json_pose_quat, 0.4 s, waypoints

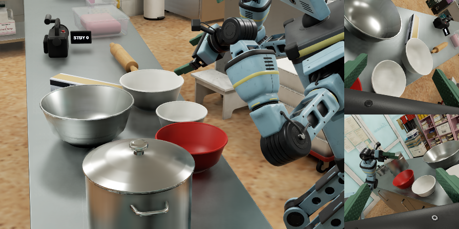R 386 -168 371, 35 94 -7, 88 -35 -32, 110. L 483 315 297, 70 -48 -52, -23 -85 47, 110. Camera 280 1851 797, 14 -90 -40, -99 -16 1
{"right": {"position": [0.386, -0.168, 0.371], "rotation": [0.475, -0.660, -0.315, -0.489], "gripper": 0.110}, "left": {"position": [0.483, 0.315, 0.297], "rotation": [0.274, 0.872, -0.004, 0.405], "gripper": 0.110}}

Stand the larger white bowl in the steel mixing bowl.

{"left": {"position": [0.584, 0.219, 0.235], "rotation": [0.308, 0.894, 0.012, 0.325]}}
